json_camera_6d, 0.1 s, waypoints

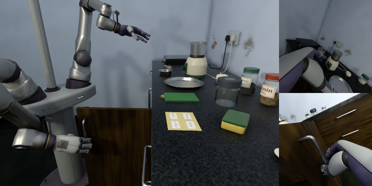R -253 231 776, 38 22 90, 90 12 -41, 7, tips 16 40 136, 23 62 137, 6 65 137, -13 68 134. L 19 -337 973, 75 61 -23, -53 35 -77, 106, tips 17 12 136, 28 -115 137, 5 -116 138, -18 -116 134. Camera 1129, -2 -94 -34
{"right": {"position": [-0.253, 0.231, 0.776], "rotation": [0.204, -0.967, 0.153, 0.902, 0.125, -0.414], "gripper": 0.007, "thumb": [0.016, 0.040, 0.136], "index": [0.023, 0.062, 0.137], "middle": [0.006, 0.065, 0.137], "ring": [-0.013, 0.068, 0.134]}, "left": {"position": [0.019, -0.337, 0.973], "rotation": [0.391, -0.707, -0.589, -0.527, 0.353, -0.773], "gripper": 0.106, "thumb": [0.017, 0.012, 0.136], "index": [0.028, -0.115, 0.137], "middle": [0.005, -0.116, 0.138], "ring": [-0.018, -0.116, 0.134]}}

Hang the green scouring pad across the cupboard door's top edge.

{"right": {"position": [-0.253, 0.230, 0.776], "rotation": [0.204, -0.967, 0.153, 0.901, 0.125, -0.415], "gripper": 0.035, "thumb": [0.017, 0.023, 0.137], "index": [0.025, 0.078, 0.138], "middle": [0.005, 0.077, 0.137], "ring": [-0.014, 0.080, 0.134]}, "left": {"position": [0.026, -0.324, 0.959], "rotation": [0.356, -0.663, -0.659, -0.573, 0.402, -0.714], "gripper": 0.106, "thumb": [0.017, 0.012, 0.136], "index": [0.028, -0.115, 0.137], "middle": [0.005, -0.116, 0.138], "ring": [-0.018, -0.116, 0.134]}}
